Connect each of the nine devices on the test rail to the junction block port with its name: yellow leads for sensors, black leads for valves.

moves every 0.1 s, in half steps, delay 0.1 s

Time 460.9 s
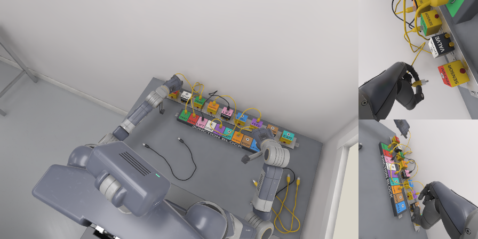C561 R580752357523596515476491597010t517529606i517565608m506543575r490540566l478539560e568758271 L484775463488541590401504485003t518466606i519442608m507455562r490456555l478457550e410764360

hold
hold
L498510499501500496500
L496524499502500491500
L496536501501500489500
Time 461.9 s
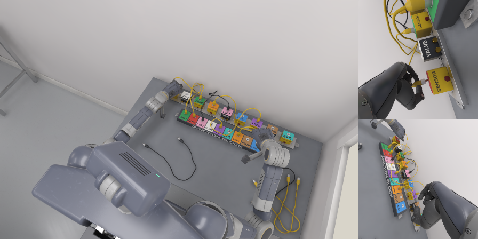C561 R580752356523596515476491597010t517529606i517565608m506543575r490540566l478539560e568758271 L483786464492541591402513485003t518466606i519442608m507455562r490457556l477458551e412767355

Lt502488494i502512493m500500501l501500500
L498510499t503486493i503514492
Lt503484492i503516491
Lt503482490i504517489
Lt504480489i505519487
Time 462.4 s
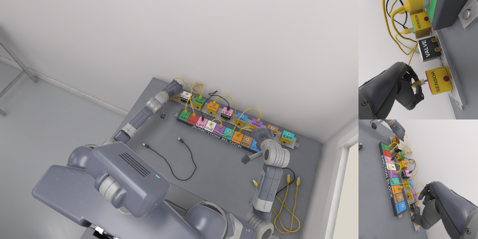C561 R580752356523596515476491597010t517529606i517565608m506543575r490540566l478539560e568758271 L484786464492541591402513485002t517466606i519442608m507455563r490457556l478458551e412767355

Lt504479488i504520486
hold
L495504497
L493502498
L494506500
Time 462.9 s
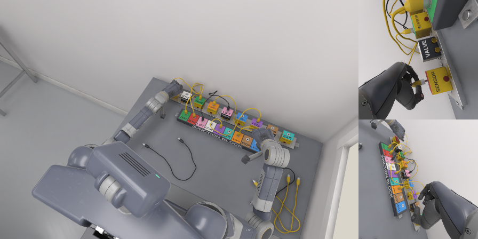C561 R581752356523596515476491597010t517529606i517565608m506543575r490540566l478539560e568758271 L483786464492541591402513485002t517465606i519442607m507455563r490457556l478458551e411767355

L494508500
hold
hold
hold
L497512497t504478487i504521485
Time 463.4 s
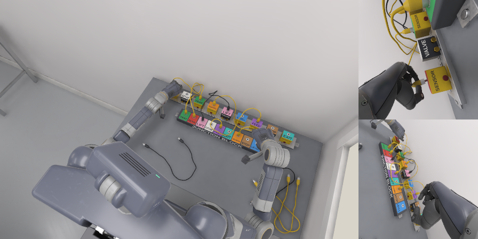C561 R581752356523596515476491597010t517529606i517565608m506543575r490540566l478539560e568758271 L483786464492541591402513485002t517465606i519442607m507455563r490457556l478458551e411767355

L497516497t505477486i505522484
L495524497
L495528497
L497532497
L495534497
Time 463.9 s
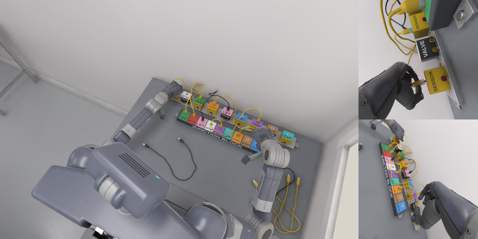C561 R580752356523596515476491597010t517529606i517565608m506543575r490540566l478539560e568758271 L483788463493540591402514486001t516465605i518442607m507455563r490457556l478458551e412768355

Lt504477485
L494528500
hold
hold
L493516498
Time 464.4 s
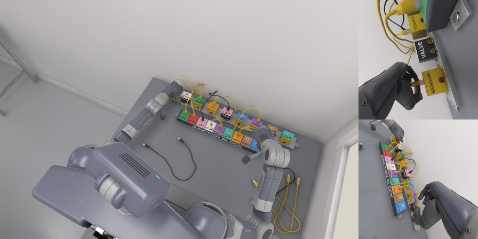C561 R581752356523596515476491597010t517529606i517565608m506543575r490540566l478539560e568758271 L483789464493540591402514486001t514464605i518442607m507455563r490457556l478458551e412768355

L496508499
L498500500
L498494500
L498494500
L498494500t505479486i505521486
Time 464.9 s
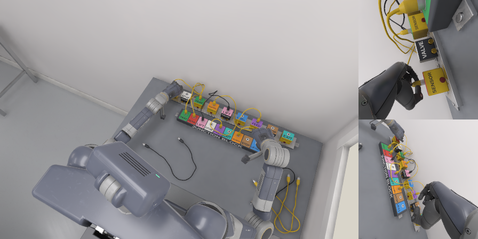C561 R580752357523596515476491597010t517529606i517565608m506543575r490540566l478539560e568758271 L484788464492541591402512485001t516465605i518442607m507455563r490457556l478458551e412768355

hold
Lt504477485i505522485
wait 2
R492502500499502502500 Lt502487493i502513493
R480504503497506505500 L498494499t501500500i500501500
R455512511497512511500 L499494496t500502500i498499500
R433520519496518517500 L499492494t499503500i496498499
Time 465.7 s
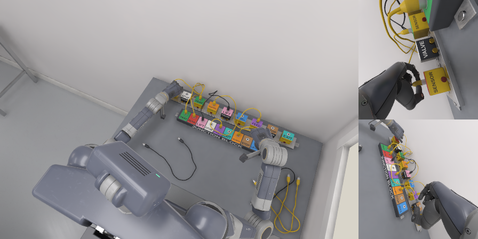C561 R574754358517598511483492598010t517529606i517565608m506543575r490540566l478539560e567759272 L484788464492541591402513485005t517467606i519440608m507455563r490457556l478458551e412768355

R417526523495524522500e480514526 L499476488t499503500i498498499
R409528525494526524500 L500464475t499505499i499495499m500501503r500501502l500501501
R407528525496526526500 L503456462t500503500i499495500m500501506r500502506l501503503
R409528525498526525500 L504448451t501501500m500500506r500501504l500501504
R409528525500526527500 L502438444m499500506r500503504l500501503
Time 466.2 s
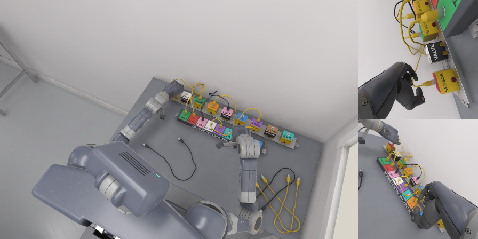C561 R551762365498600506507495600010t517529606i517565608m506543575r490540566l478539560e559765280 L484777456492541591402513485011t517471606i518435607m507456568r490458560l478460554e411770351

R409528523500528527500 L503432437m499501505r500502504l500499504
R409528523502528526500 L497430439496498499500m500501504r500501505
R411530522504528526500e457522509 L488436445487496499500m500500502
R411530522504526526500 L474454455479496497500i500501500m500500502l500500501
R413534522506526523500 L460468463470494495500m500500501
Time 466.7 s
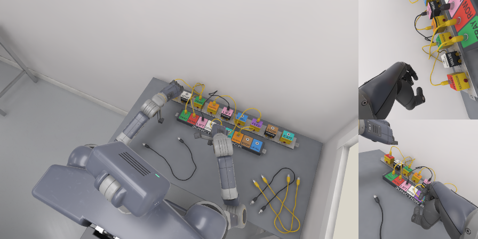C561 R525770372475596512534497594010t517529606i517565608m506543575r490540566l478539560e546771284 L482761441491549587402512482011t517471606i517434608m506457574r490460566l478459558e409772347

R424546517507524521500 L453478468466494494500
R435558514507522519500 L451480469466494494500l501501501e479482524
R447568511506520517500 L449482469465492492500
R455574509506516515500 L451482469463492493500
R463572507507514513500 L451480471463494491500l500501501
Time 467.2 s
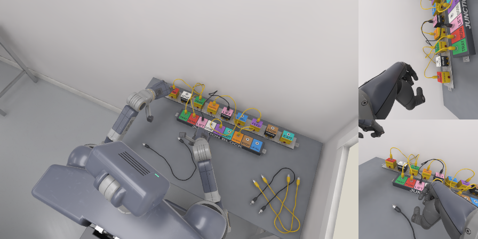C561 R506789378462589524553500585010t517529606i517565608m506543575r490540566l478539560e531779275 L467756431490578562405511471010t517471606i517435608m506457574r490460566l479461559e405768353

R466564504507514511500 L450482471465492490500
R476542502504510507500 L450482471465492490500
R488520501503504503500 L451482471467492490500
R498508499 L454484472468492489500
R501502498 L459486475471494491500
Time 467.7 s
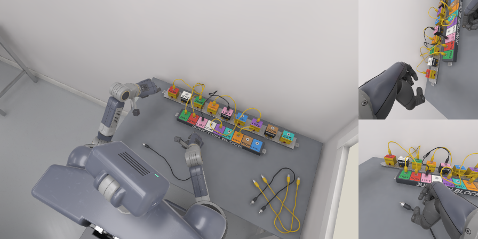C561 R502797379459587529558500581010t517529606i517565608m506543575r490540566l478539560e524780270 L453752422496594534408510461010t517471606i517435608m506457574r490460566l478461560e401763357

L471490484480496495500
L487494491491498496500
L497498495
hold
hold
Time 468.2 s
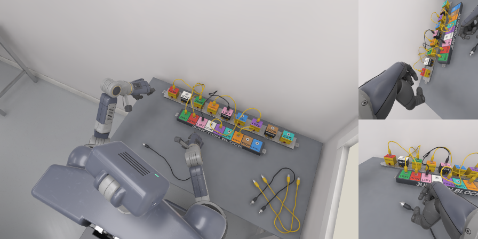C561 R502797379459587529558500581010t517529606i517565608m506543575r490540566l478539560e524780270 L450752421498596527409509460010t517471606i517435608m506457574r490460566l478461560e399762358

hold
hold
L501498498
R501498498 L503498497
hold
L501498496
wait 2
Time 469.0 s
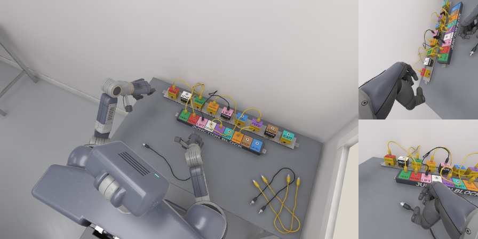C561 R502797379459587529558500581010t517529606i517565608m506543575r490540566l478539560e524780270 L451752420497596528409509460010t517471606i517435608m506457574r490460566l478461560e399762358

R493508504500506500500
R484516508500510500500
R469528516500516500500
R460538522500522500500
R469540518500516500500
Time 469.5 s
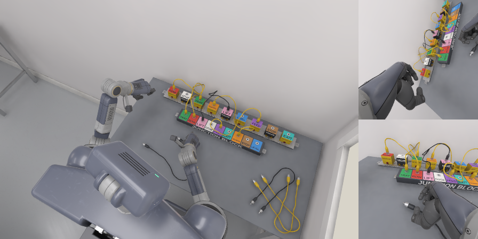C561 R495804384464587534568500573010t517529606i517565608m506543575r490540566l478539560e526780275 L451752420497596528409509460010t517471606i517435608m506457574r490460566l478461560e399762358

R485538508500508500500
R496528501
R499516496
R501506496
R501502498
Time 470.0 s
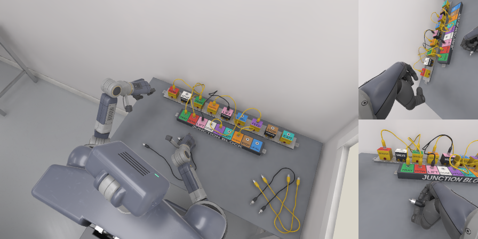C561 R494809384464587535570500571010t517529606i517565608m506543574r490540566l478539560e526779276 L451752420497596528409509460010t517471606i517435608m506457574r490460566l478461560e399762358

hold
hold
Rt500504500i500496500
Rt500505500i501495500
Ri501495500
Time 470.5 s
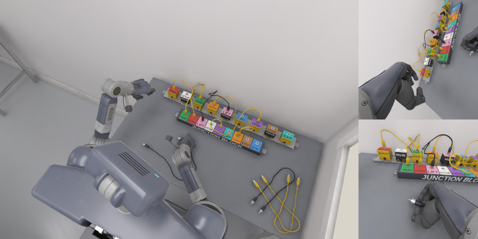C561 R494809385464587535570500571005t518532606i518561608m506543574r490540566l478539560e526779276 L451752420497596528409509460010t517471606i517435608m506457574r490460566l478461560e399762358

Rt500501500i501495500
Rt500497500i500499500
Rt500503498i500496497m500500499r500500499l501500499
Rt501509495i502491494m500500497r500500497l501500497
Rt501513493i502489493m500500497
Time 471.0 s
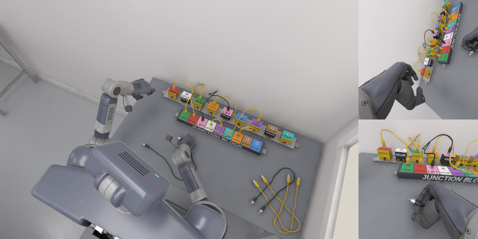C561 R494810385464587535570500571003t518533605i519559607m506543573r490540565l479539559e526779276 L451752421497596528409509460010t517471606i517435608m506457574r490460566l478461560e399762358

Rt501509496i502491496m500500497r500500497l501500497
Ri501492497m500500497r500500497l501501497
Rt500506498i501493498m500500497
Rt500504499i500495498m500500497r500500497l500500498
Rm500500497l500500498 L501498498
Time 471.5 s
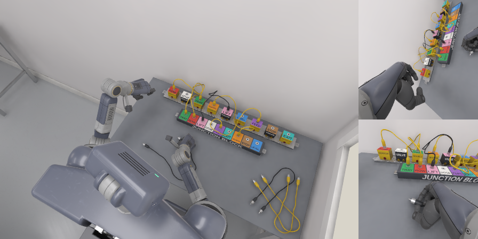C561 R494810385464587535570500571002t518534606i518559607m506544568r490540560l479540554e526779276 L451752420497596528409509460010t517471606i517435608m506457574r490460566l478461560e399762358

Rm500500497r500501497l500500498
Rm500500497l500501498
hold
Rm500501498r500501498l500501499
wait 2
R501496498t501508496i502492496r499501499l500501500
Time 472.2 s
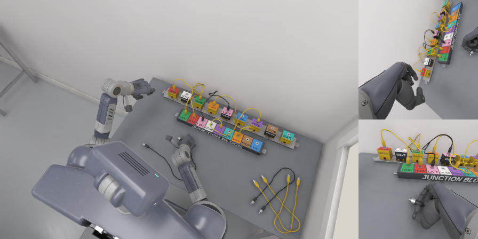C561 R494810385464587535570500571003t518534606i518559607m506545563r490542556l478541551e526779276 L451752421497596528409509460010t517471606i517435608m506457574r490460566l478461560e399762358

R503488495i502491496e507498502
R505472495t501510495i502490495e509498504
R506458492r500501500e508498506
R509448494498500499500
R512442497494498493500t501509496
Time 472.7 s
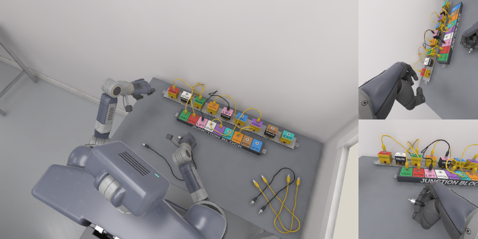C561 R495801384465587534570500571002t518534605i519558608m506545563r490543556l478542551e528779278 L451752420498596528409509460010t517471606i517435608m506457574r490460566l478461560e399762358

R516440504486492485500
R519442510481490480500
R519442512478490477500t502512495i502488494
R520442514477488475500t501509496i501490495l500500499
R520442514479488472500
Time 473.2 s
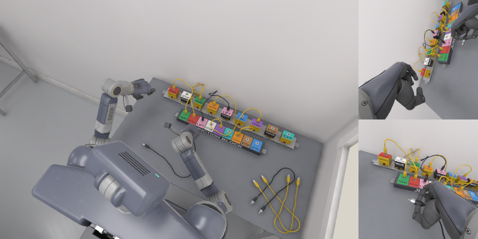C561 R501786386480597515564501577002t517534606i520558608m506545563r490543556l478542551e536770299 L451752421497596528409509460010t517471606i517435608m506457574r490460566l478461560e399762358

R522446513479488472500t502509496
R524454515479488474500e513444569
R529464517479490474500e513446559
R533476518481490472500e508452548
R536486520483488471500
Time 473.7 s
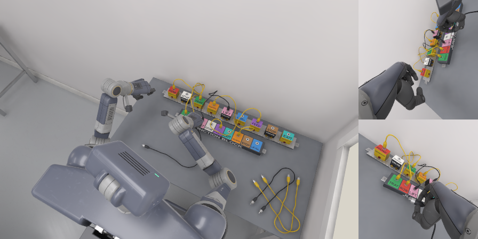C561 R510774391509599493554501584002t518534606i518558608m506545563r490543556l478542550e539755317 L451752421497596528409509460010t517471606i517435608m506457574r490460566l478461560e399762358

R540488521482488469500
R538488521482488469500
R538490519484488471500
R538490519484488471500t501511495i502489494
R540490519484488471500t501510496i502490495
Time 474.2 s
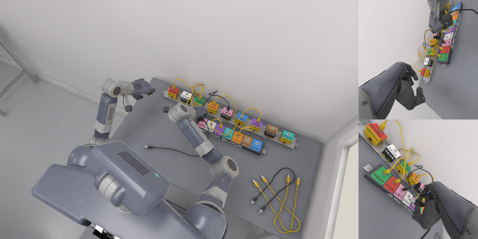C561 R521772396535591480546502589002t518534606i518558608m506545563r490543556l478542550e539746325 L451752421497596528409509460010t517471606i517435608m506457574r490460566l478461560e399762358

R538490519486488468500
R538490519488488468500
R538492519488488470500
R537496517488488470500
R535504516488488468500t501511495i502489494
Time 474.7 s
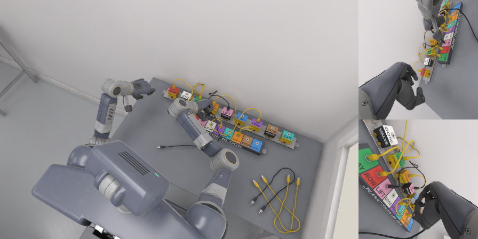C561 R533769402563574474536502593002t518534606i518558608m506545563r490543556l478542550e539739329 L451752421497596528409509460010t517471606i517435608m506457574r490460566l478461560e399762358

R526524512488488468500t501510495i502490494e491492506
R518544506490488468500t501511495i502489494
R513556503492490469500t501510495i502490494
R506556500494490475500t501509496
R504538499496492484500
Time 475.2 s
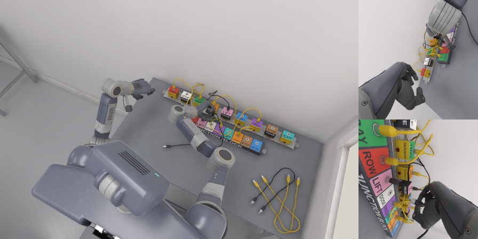C561 R538780405584549475527503596002t518534606i518558608m506545563r490543556l478542550e534741329 L451752421497596528409509460010t517471606i517435608m506457574r490460566l478461560e399762358

R501518498498496492500
R501506498
hold
hold
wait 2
R501510496501500498500
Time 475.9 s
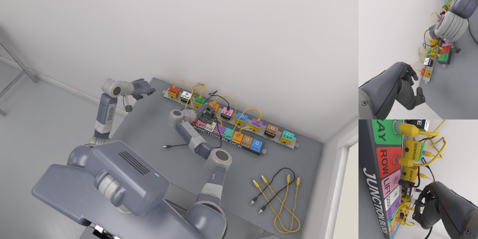C561 R538783405586546476525503597002t518534606i518558608m506545563r490543556l478542550e533742329 L451752421498596528409509460010t517471606i517435608m506457574r490460566l478461560e399762358

R501522496501500496500
R501534496500500494500
R501542498500500494500
R501536498501500496500
R501526496t501510495
